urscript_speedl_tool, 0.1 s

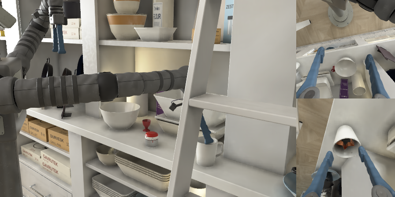R 240 411 1078, 37 93 -4, 11 0 99, 78. L -417 90 1341, 0 100 0, -47 0 88, 124. Camera 534, 0 23 97, 100 0 0

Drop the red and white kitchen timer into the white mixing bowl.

speedl(in_tool([-0.019, 0.000, -0.062, 0.00, 0.00, 0.00]), a=5) # right
rq_move(95) # right
speedl(in_tool([-0.044, -0.035, 0.045, 0.00, 0.00, 0.00]), a=5) # left
rq_move(0) # left
